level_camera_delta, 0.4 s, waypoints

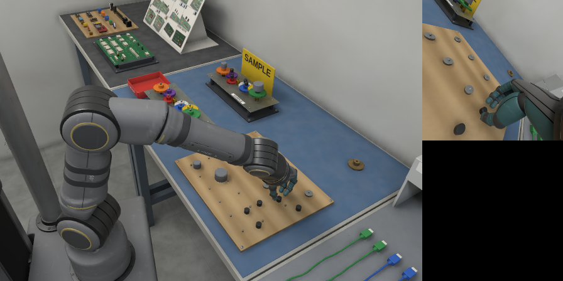R 175 642 576, 0 100 0, 78 0 63, 18, tips 13 24 104, 20 54 106, 6 54 105. Base. Camera 669, 1 64 77, 100 -1 0

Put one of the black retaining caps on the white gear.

R501513500500500500485t500507500i500490500m500492500 B500500500
